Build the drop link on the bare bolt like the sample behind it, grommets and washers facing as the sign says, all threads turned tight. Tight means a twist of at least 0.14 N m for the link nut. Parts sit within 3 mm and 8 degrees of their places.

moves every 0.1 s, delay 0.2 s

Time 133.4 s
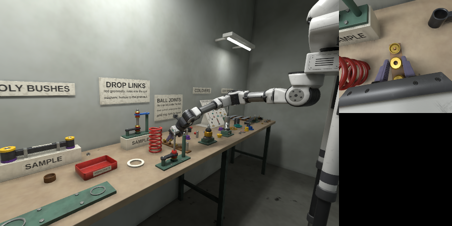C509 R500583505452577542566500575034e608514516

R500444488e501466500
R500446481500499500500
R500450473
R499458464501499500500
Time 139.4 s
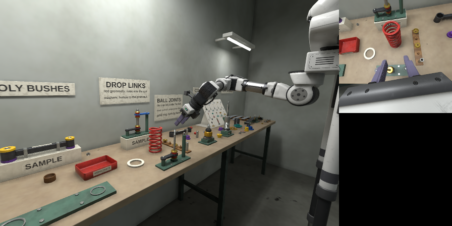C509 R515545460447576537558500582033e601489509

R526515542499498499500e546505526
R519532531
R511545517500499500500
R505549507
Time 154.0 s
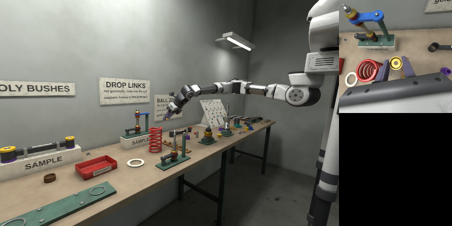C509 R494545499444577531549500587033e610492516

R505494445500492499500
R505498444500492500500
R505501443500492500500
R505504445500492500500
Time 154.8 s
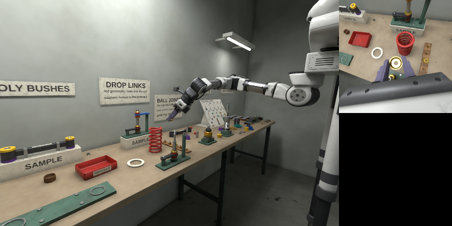C509 R500542454438576519529500596033e599490507

R501508495
R500504498
hold
R500501500
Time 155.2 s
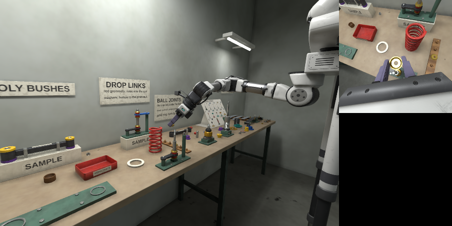C509 R501546448438576517526500597033e597492506

hold
hold
hold
R507499494
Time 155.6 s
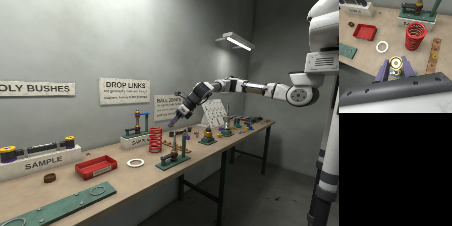C509 R501547448438576517526500597033e597492506

R513500488e500495499
R512501488
R508502491
R504504495
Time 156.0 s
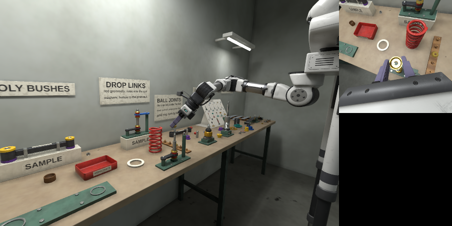C509 R505547444438576517526500597033e597491506

R501506498
R500508500
R500510501
R500517501
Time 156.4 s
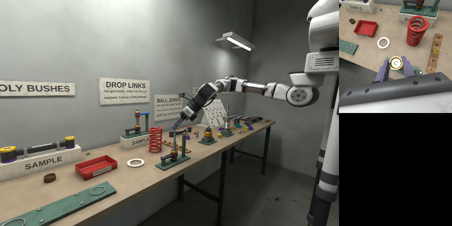C509 R506549443438576517526500597033e596492505

R500524500
R500528500
R500527500
R500520500
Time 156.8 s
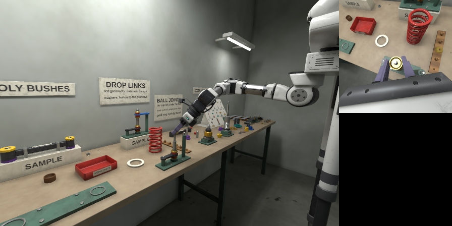C509 R506558443438576517526500597033e595497505

R501513500
R501506500
hold
hold
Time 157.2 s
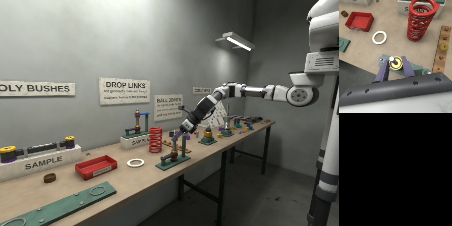C509 R506564443437576517526500597033e595501505

R500501500500500499512
hold
hold
hold
hold
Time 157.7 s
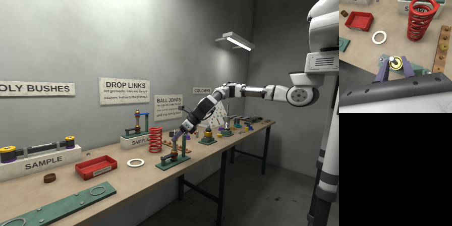C509 R506564443438576517526500597033e595501505

hold
R500494500
R500483500
R502469504e506478503
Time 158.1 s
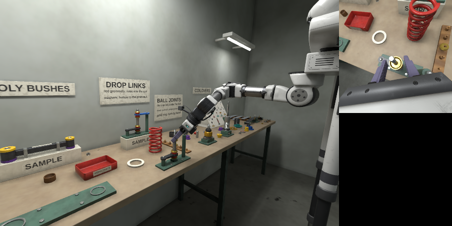C509 R506564443438577517526500597045e595501505

R504456510500500501500
R509456522
R514466536500501500500
R518477546500502500497
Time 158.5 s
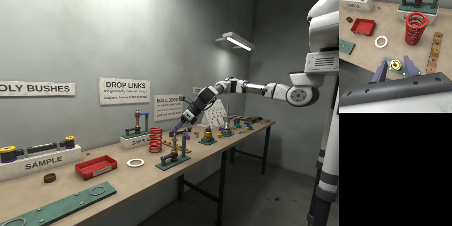C509 R508548448437576517526500597045e600491509

R520484551500503500500
R521489552500503500500
R522492553
R522494553500502500500
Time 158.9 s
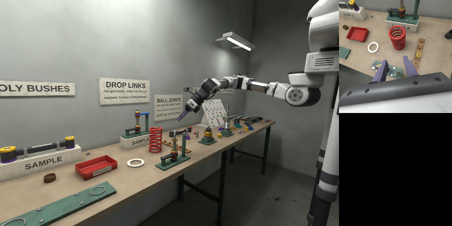C509 R515540469438576519529500596042e617487519

R522496553500503500500e545497513
R521497553500503500500
R521498554500503499500
R522499554
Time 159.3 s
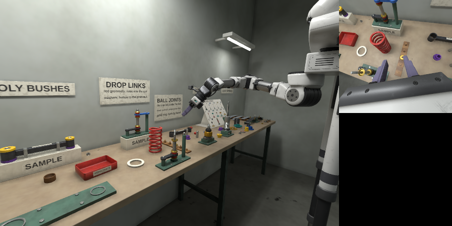C509 R522538489438576521532500595042e632487525

R522500553500502500500
R521500553500503500500
R521502553500503500500
R521503553500502500500
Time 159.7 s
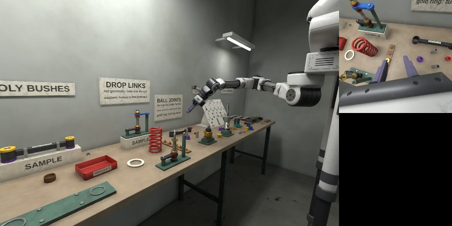C509 R532538515440577523535500594042e653489529

R522505553500502500500e528505499
R522507553500503500500e524504498
R521510553e520510499
R521514552500502500500e517513499
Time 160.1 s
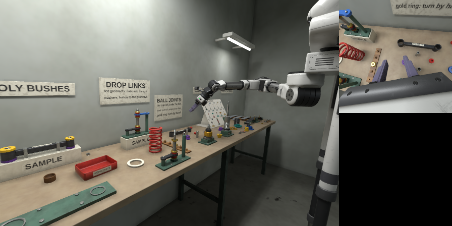C509 R540540538441576525539500592042e665491529

R521517551500502500500
R520522548500503500500
R518527546
R517535541500502500500
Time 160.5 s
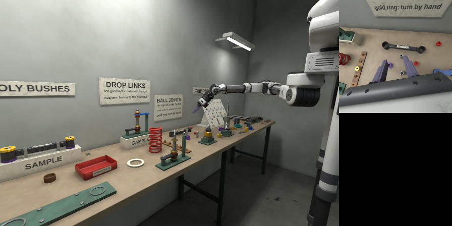C509 R547547560441577526541500591042e671497529

R514542535
R510547525501501500500
R506548515
R503540506500501500500
